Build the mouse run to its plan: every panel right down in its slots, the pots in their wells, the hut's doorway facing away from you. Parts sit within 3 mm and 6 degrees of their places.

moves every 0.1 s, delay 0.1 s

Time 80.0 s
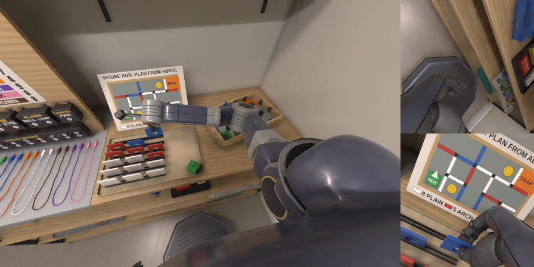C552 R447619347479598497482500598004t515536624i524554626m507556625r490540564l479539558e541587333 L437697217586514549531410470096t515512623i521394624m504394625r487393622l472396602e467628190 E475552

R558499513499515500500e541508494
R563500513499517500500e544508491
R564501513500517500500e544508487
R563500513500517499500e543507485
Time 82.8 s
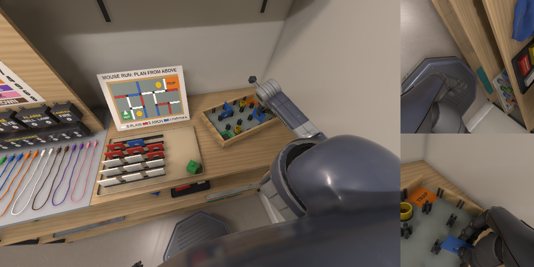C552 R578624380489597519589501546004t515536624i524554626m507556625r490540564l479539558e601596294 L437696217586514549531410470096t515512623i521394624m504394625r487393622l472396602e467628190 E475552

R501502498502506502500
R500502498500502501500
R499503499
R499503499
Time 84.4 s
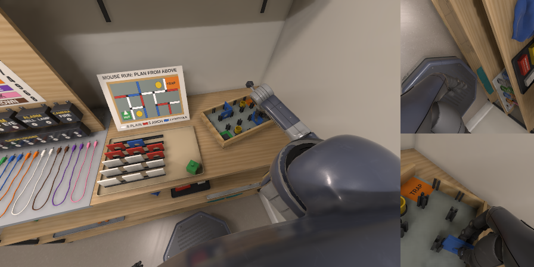C552 R577634380492599514591502541004t515536624i524554626m507556625r490540564l479539558e598598296 L437697217586514549531410470096t515512623i521394624m504394625r487393622l472396602e467628190 E475552

R500507499
R500504499
hold
hold
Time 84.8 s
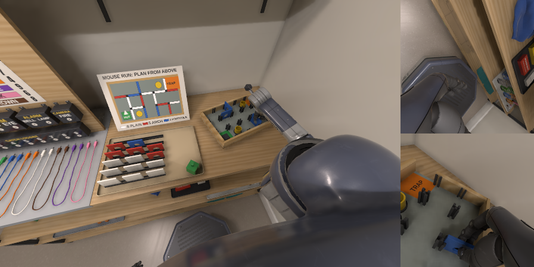C552 R577637380492599515591502541004t515536624i524554626m507556625r490540564l479539558e597600295 L437697217586514549531410470096t515512623i521394624m504394625r487393622l472396602e467628190 E475552

R500500499
hold
Rt501502500m500499500l500500499
Rt500501500i500499500l500500499
Rt500499500i500501500m500501500l500500501
Rt500498500i500503500m500503500l500500501
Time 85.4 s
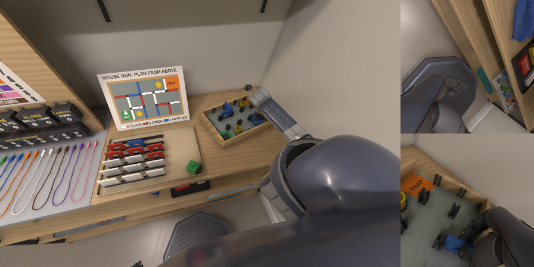C552 R578637380492599515591502541005t515535625i524554626m507556625r490540564l479539558e598600295 L437697217586514549531410470096t515512623i521394624m504394625r487393622l472396602e467628190 E475552

Rt500496500i500504500m500504500
Rt500495500i500506500m500505500
Rt500497500i500507500m500504500r500500501
Rt500499500i500505500r500500502l500500501
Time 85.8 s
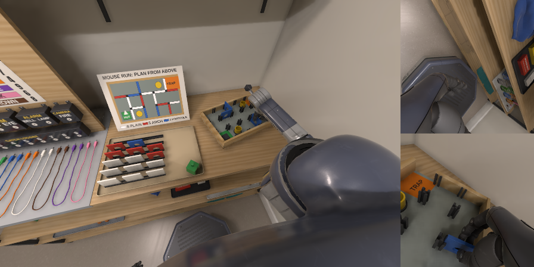C552 R578637380492599515591502541015t515531625i524560626m507561625r490540564l479539558e597600295 L437697217586514549531410470096t515512623i521394624m504394625r487393622l472396602e467628190 E475552

Ri500502500
hold
R500498499
R500491499e503494502
R499482499e504491504
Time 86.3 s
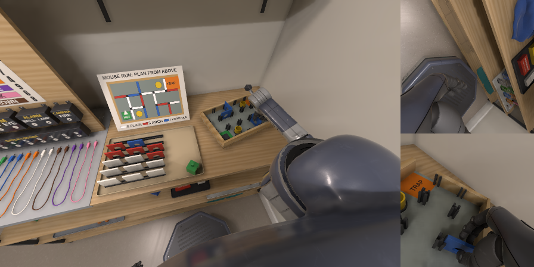C552 R578635380492599515591502541017t515531625i524563626m507562625r490540566l478539559e598599296 L437697217586514549531410470096t515512623i521394624m504394625r487393622l472396602e467628190 E475552

R498477498e504490505
R495477498500499500500
R484484496500496501500
R471494492501492502500
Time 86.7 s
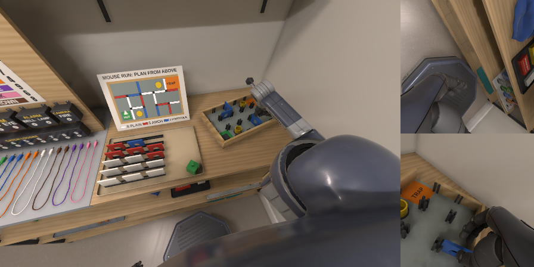C552 R574627379491599514590502543017t515531625i524563626m507562625r490540566l478539559e599595298 L437697217586514549531410470096t515512623i521394624m504394625r487393622l472396602e467628190 E475552

R455499488501489502500e494506504
R444500486501486502500e492505508
R438500485502485502500e489506511
R437499484502484503500e486507513
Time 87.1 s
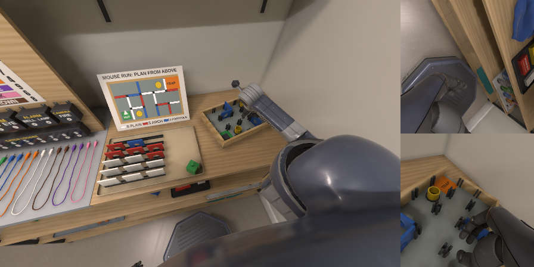C552 R551627374485598514580503560017t515531625i524563626m507562625r490540566l478539559e595598301 L437697217586514549531410470096t515512623i521394624m504394625r487393622l472396602e467628190 E475552

R438499484501484503500e483506516
R438500484501484503500e481504519
R437500485502484503500e478503521
R438500485502485503500e475503522
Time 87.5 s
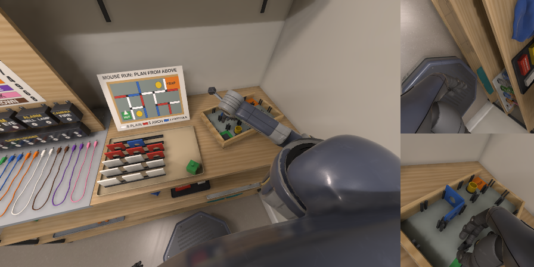C552 R524627366478597512563505578017t515531625i524563626m507562625r490540566l478539559e586600309 L437697217586514549531410470096t515512623i521394624m504394625r487393622l472396602e467628190 E475552

R438499485501485503500e472502522
R438500485501484503500e470501521
R438500485502484503500e469500521
R438500484502484503500e466499520
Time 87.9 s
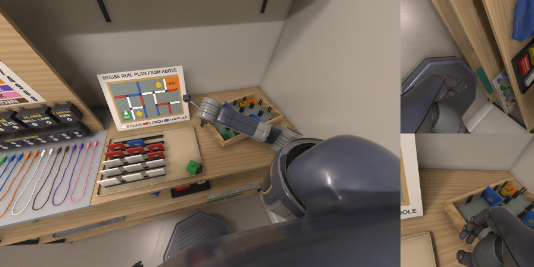C552 R496627360472596508543505590017t515531625i524563626m507562625r490540566l478539559e573600319 L437697217586514549531410470096t515512623i521394624m504394625r487393622l472396602e467628190 E475552

R438499484502484503500e464498518
R438499485502484504500e463497516
R439499485501485504500e462496514
R439499485501485503500e460495512
